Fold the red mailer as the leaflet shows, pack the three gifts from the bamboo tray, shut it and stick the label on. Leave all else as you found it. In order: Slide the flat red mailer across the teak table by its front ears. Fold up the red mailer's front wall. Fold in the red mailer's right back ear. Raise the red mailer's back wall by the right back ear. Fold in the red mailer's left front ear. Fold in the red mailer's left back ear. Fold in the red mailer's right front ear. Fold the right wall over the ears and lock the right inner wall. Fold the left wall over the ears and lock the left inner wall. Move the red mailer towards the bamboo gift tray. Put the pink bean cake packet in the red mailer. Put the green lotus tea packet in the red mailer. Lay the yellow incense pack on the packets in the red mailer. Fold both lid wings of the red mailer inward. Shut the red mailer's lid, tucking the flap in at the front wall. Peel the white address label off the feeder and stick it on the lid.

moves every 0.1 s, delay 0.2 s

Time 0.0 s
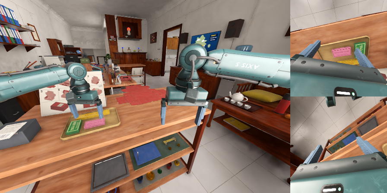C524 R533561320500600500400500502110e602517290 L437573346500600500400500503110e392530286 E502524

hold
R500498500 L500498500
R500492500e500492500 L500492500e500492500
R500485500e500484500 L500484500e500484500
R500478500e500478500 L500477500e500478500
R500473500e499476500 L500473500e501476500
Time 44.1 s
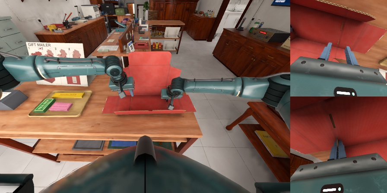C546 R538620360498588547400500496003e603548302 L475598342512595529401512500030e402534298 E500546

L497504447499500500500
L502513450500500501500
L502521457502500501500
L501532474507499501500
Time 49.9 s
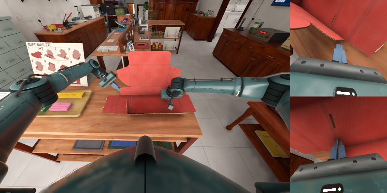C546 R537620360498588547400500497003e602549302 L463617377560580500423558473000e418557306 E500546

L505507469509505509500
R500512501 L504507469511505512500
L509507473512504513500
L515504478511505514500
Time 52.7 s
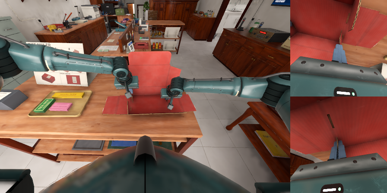C546 R537620361499588547400500497003e602549302 L484600355507593537400507501000e415526304 E500546

L500501501500500500540
R500511500498499500500 L499500496500499501540
R500510501498498500500 L497499489501498502540
R500510501498497500500 L496498484501498503540
L496498483501499503540
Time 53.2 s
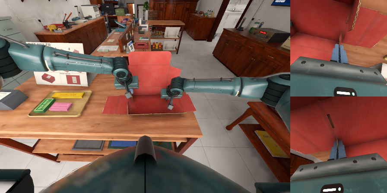C546 R537620361498588547400500497003e602549302 L484600353505592538400506500012e414525304 E500546

L496498484501499503540e499491497
L496499484501498503536
L497507485503499502500
L498518487505499502500
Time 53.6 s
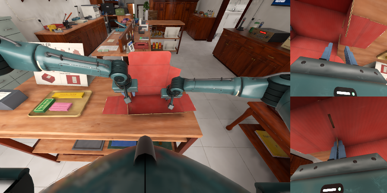C546 R537620361498588547400500495003e602549302 L482599345500591540400501497052e413522302 E500546

L499528490506499501500
L501533492507500500500
L500535495505500500500e507519507
L500534499
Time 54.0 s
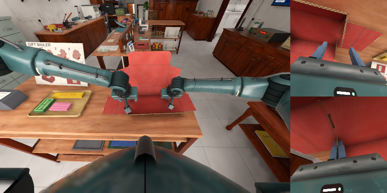C546 R537620361498588547400500495003e602549302 L481606340498588547400500496070e414527304 E500546

L500528505
L499521511
L499512517
L500505521
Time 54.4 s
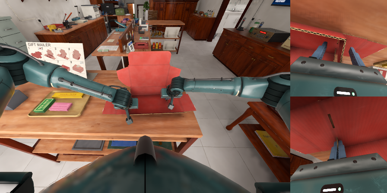C546 R537620361498588547400500495003e602549302 L481619340498587550400500496070e417534306 E500546

L499505523
L499507523e505501502
L499510521
L499511519
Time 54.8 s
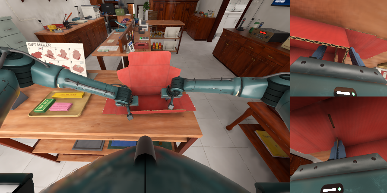C546 R538620361498588547400500495003e602549302 L481620349499587550400500496070e418535307 E500546

L499510513
L500507505
L500505499
L500504497
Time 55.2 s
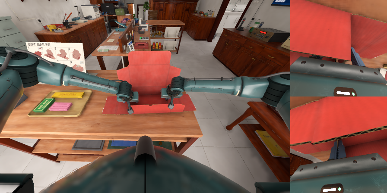C546 R537620361498588547400500495003e602548302 L481621355499587549400501496070e419535308 E500546

L500504496
hold
hold
hold
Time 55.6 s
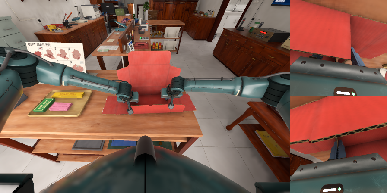C546 R537620361498588547400500495003e602548302 L481621354499587549400501496070e419535307 E500546

L500505500501500501497
hold
L500505500501500500497
hold
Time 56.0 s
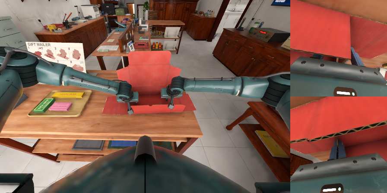C546 R538620361498588547400500495003e602548302 L481621354499587549400500497067e419535307 E500546

L499506499501500501497
hold
L499506499501500500497
hold
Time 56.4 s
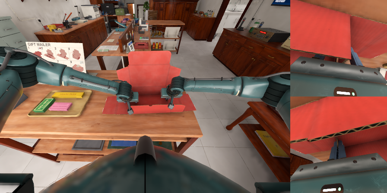C546 R537620361498588547400500495003e602548302 L481621354499587549400500497061e419535307 E500546

L499506500501500500497
hold
L499506500501500501497
hold
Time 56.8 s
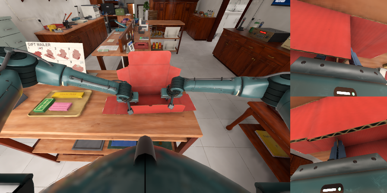C546 R537620361498588547400500495003e602548302 L481621354499587549400501497052e419535307 E500546

L499506499501500500497
hold
L499506499501500501497
hold
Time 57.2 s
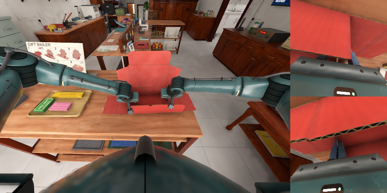C546 R537620361498588547400500495003e602548302 L481621354499587550400501497046e418535307 E500546

L500506500501500500497
hold
L499506500501500500497
hold
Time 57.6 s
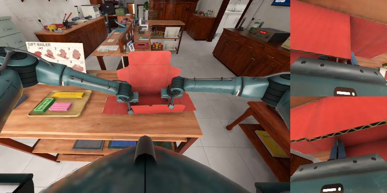C546 R538620361498588547400500495003e602548302 L481621354499587550400501497043e419535307 E500546

L499506499501500501497
hold
L499506499501500500497
hold
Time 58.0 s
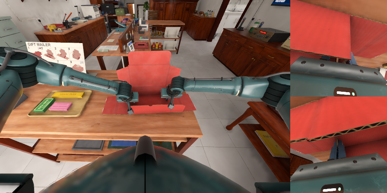C546 R537620361498588547400500495003e602548302 L481621354499587550400500497037e419535307 E500546

L499506500501500501497
hold
L500506500501500500497
hold
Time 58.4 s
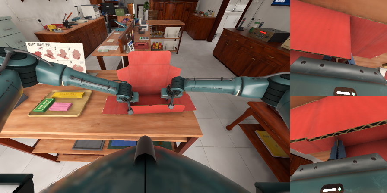C546 R537620361498588547400500495003e602548302 L481621354499587550400500497031e419535307 E500546

L499506499501500500497
L499506499
L499506499501500501497
hold
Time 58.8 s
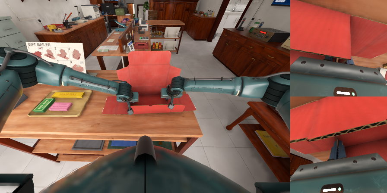C546 R537620361498588547400500495003e602548302 L481621354499587550400501497025e418535307 E500546

L499506500501500500497
hold
L499506500501499501497
hold
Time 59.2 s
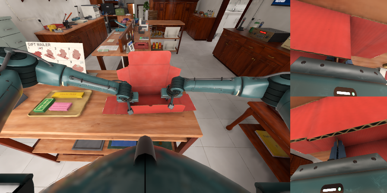C546 R537620361498588547400500495003e602548302 L481621354499587550400501497019e418535307 E500546

L500506499501500500497
hold
L500506499501500500497
hold
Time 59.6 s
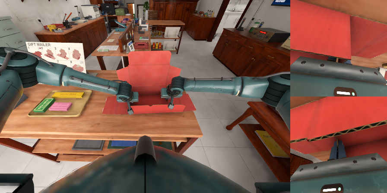C546 R537620361498588547400500495003e602548302 L481621354499587550400501497010e418535307 E500546

L499506500501500501497
hold
L499506500501500501497
hold
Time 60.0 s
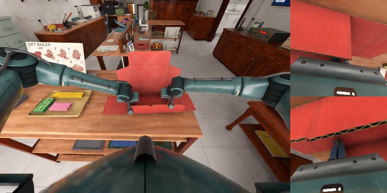C546 R537620361498588547400500495003e602548302 L481621354498587550400500497003e419535307 E500546

hold
hold
R500510500498500500510 L500508500500500500500
R500508499 L500510501
R501496491496499500500e504492498
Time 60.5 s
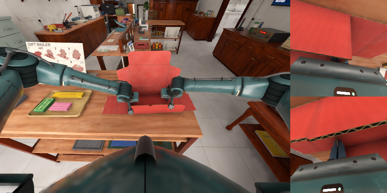C546 R537620361498588547400500495007e602549302 L481621354498587549400500497003e419535307 E500546

R501476481494499500500e508482496
R502467475493499500500e512479493
R503465473492499501500e515481491
R505462472490499504500e517480486
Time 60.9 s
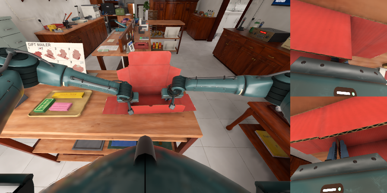C546 R538616356497591541400500494013e605544300 L481621354499587549400500497003e419536307 E500546

R507462468488499506500
R511474459489498506500
R513491452491498504500
R515506450492499503500
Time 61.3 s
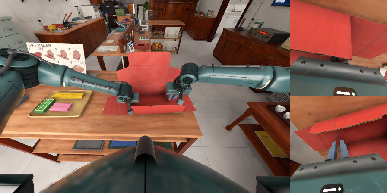C546 R541600340491596527401492493013e614538293 L481622354499587549400500497003e419536307 E500546

R513516455494500503500
R509530470496500502500
R505541487e504514495
R506543501e500513500
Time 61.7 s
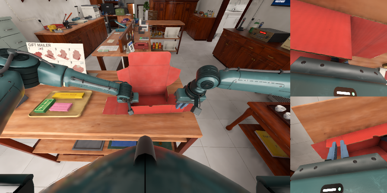C546 R547606323487597520401488492013e623542283 L481622354499587549400500497003e419536307 E500546

R509537509501500500500
R515522520
R519509531501500501500
R513499540499500503500
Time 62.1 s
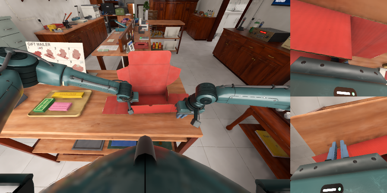C546 R550619325487597520401488492013e623545283 L481620354499587549400500497003e419535307 E500546

R503496542497500503500
R490496540493499502500
R480497536489499500500e466498536
R471499529486499498500e456498541
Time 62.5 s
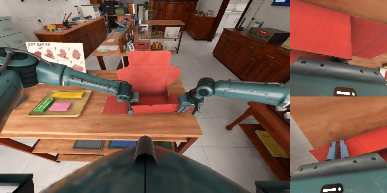C546 R553618339483597517402485492013e619546288 L481621354498587549400500496003e419535307 E500546

R465502520485499497500e451502539
R461505507486499497500e455506531
R459505497487500498500e459505524 Le502504501
R464505486488500498500
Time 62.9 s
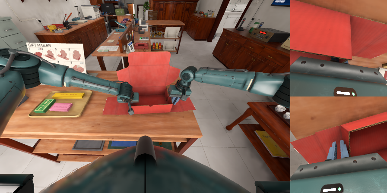C546 R538619349486599494401486494012e600547303 L481621354498587549400500496003e419536307 E500546

R471504479490499498500
R481504478493499499500
R489502483
R496501492
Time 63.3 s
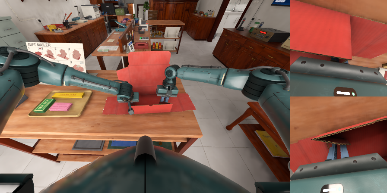C546 R527620342490598480401488494012e590549308 L481621354498587549400500496003e420535307 E500546

R500501499
R504500507
R507496515501500500500
R510488518504500500500
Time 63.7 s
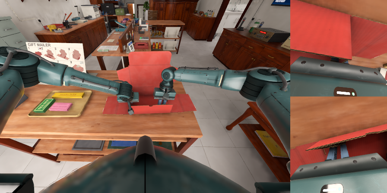C546 R525620339489597479401488495013e590549308 L481621354499587549400500497003e419535307 E500546

R513479517506501501500
R514471514509501501500
R514468512512501500500e519477491 Le502505501
R514465510514500499500
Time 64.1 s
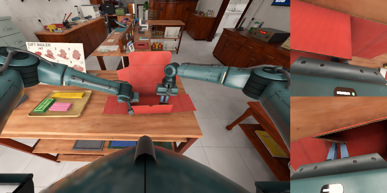C546 R530612346488598488401487495013e594545306 L481621354499587549400500497003e419535307 E500546

R513467508514501499500
R508479505509501499500
R503493502
hold
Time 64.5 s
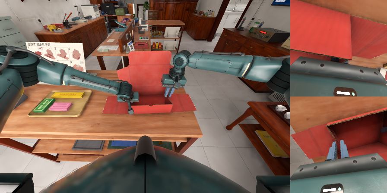C546 R535599349489599506401489494013e602536302 L481621354499587549400500497003e419535307 E500546

R500501501500500500500
hold
hold
hold
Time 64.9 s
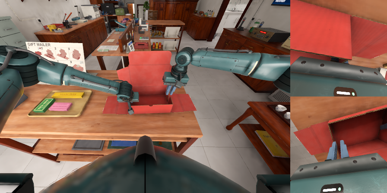C546 R536599349489599507401490494013e602536302 L481621354499587549400500497003e419535307 E500546

R522501507499500498540
R545500513498500496540
R557502515498500495540e518498487
R556505512498500496534
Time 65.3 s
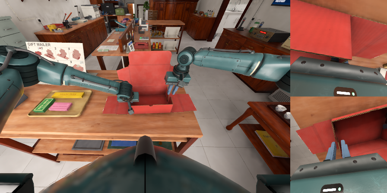C546 R544599352492600505400492494027e605536300 L481621354499587549400500497003e420535307 E500546

R554512509498500496500
R553519507498501496500
R551525505498500497500
R550527504498500497500e511508490
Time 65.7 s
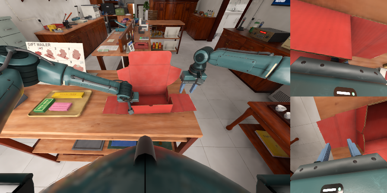C546 R567603356497600503400498494061e612538294 L481621354499587549400500497003e419535307 E500546

R549528503
R546528503499500497500
R532530502
R516530502
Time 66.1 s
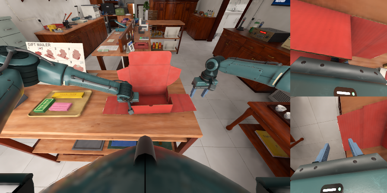C546 R589616357501600500400501494061e617542290 L481621354499587549400500497003e419535307 E500546

R505525501
R501518501
R500510501
R500504501
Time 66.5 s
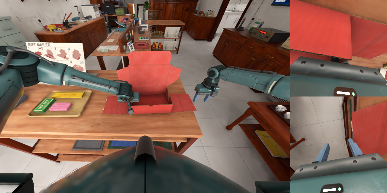C546 R591625358501600500400501494061e616547290 L481621354499587549400500497003e420535307 E500546

hold
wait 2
R494500500
R490500500
R491500501
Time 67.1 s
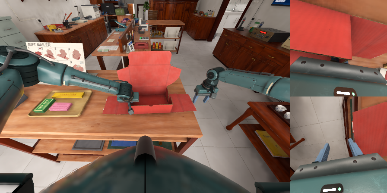C546 R591625358502600500400502494061e616547291 L481621354499587549400500497003e420535307 E500546

R496500501
R496497501
R495494501499500503500
R493491501499500509500e504495495
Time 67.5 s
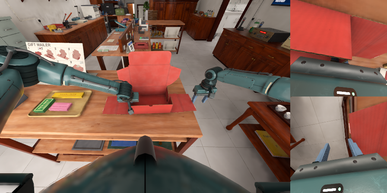C546 R589625357502600500400502494060e616547291 L481621354499587549400500497003e419535307 E500546

R491489501499500515500
R488488501499499519500
R486490500499499520500
R483492500500500520500
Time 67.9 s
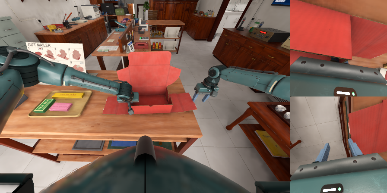C546 R588621357489599499401489495059e618547289 L481622354499587549400500497003e419535307 E500546

R480494500499500520500
R474497500499499517500
R468502500499499514500
R468502500500500512500
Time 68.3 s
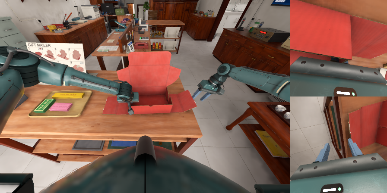C546 R583617357462593498408462495060e619550287 L481622354499587549400500497003e419535308 E500546

R471498500500500513500
R473493500499500515500
R470490499499500518500e499506500
R474488500499500517500
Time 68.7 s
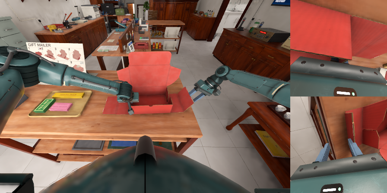C546 R571616356446584497416446495060e618554287 L481621354499587549400500497003e419535307 E500546

R475487500499500515500
R474489500499500511500
R474491500500500508500
R475493500
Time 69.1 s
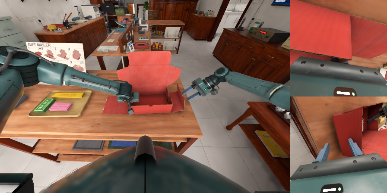C546 R561611356428570496431428496060e618556287 L481621354499587549400500497003e419535307 E500546

R475495500
R474494500500500499500
R473493499500500497500
R473493500500500494500
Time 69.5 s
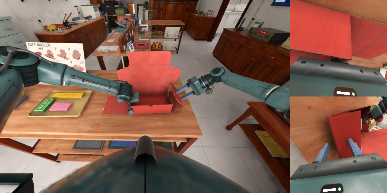C546 R549607355425566496434425496061e617556288 L481621354499587549400500497003e419535307 E500546

R474494500500500492500e492485512
R477497500500500488500e489481515
R480500500500500483500e486482516
R485503500500500481500e484484516
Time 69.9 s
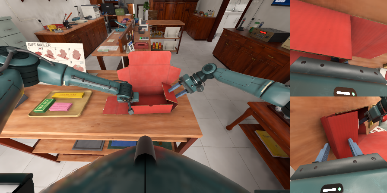C546 R540604354431572496428431496061e614550293 L481621354498587549400500497003e419535307 E500546

R489504500500500481500e482482517
R493505500501500481500
R495506501501500481500
R496507501500499481500
